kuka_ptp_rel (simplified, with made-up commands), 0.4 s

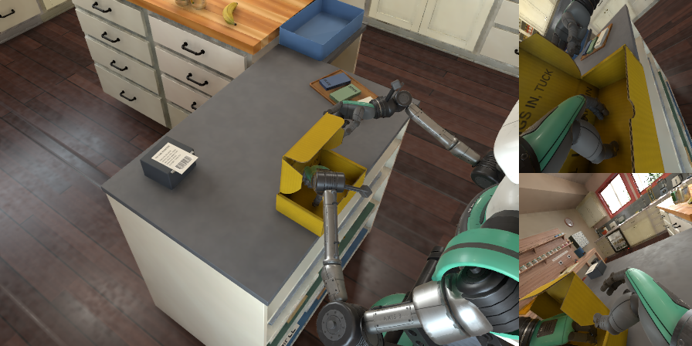R joints 13 23 5 102 86 -58 18, 528 -161 997, 5 96 -28, 100 -2 9, 42, tips 15 18 124, 24 75 126, 6 75 125, -10 40 66, -21 39 60. L joints 43 26 -51 104 42 -67 -10, 486 -10 878, 18 6 -98, -47 88 -3, 52, tips 16 -16 124, 23 -83 125, 6 -82 125, -10 -40 66, -21 -40 60. Torso joints 277. Base. Camera 157 704 1871, 39 -52 -76, -80 -59 0

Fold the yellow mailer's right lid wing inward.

R: PTP_REL {A1 -0.02, A2 0.00, A3 -0.01, A4 0.06, A5 -0.03, A6 0.02, A7 0.04}
R: GRIP(42.5)
L: PTP_REL {A1 -0.03, A2 0.04, A3 0.02, A4 0.05, A5 0.01, A6 0.01, A7 0.00}
L: SET_thumb({thumb_x -1.4, thumb_y 8.9, thumb_z 2.0})
L: SET_index({index_x 1.3, index_y -1.2, index_z -0.1})
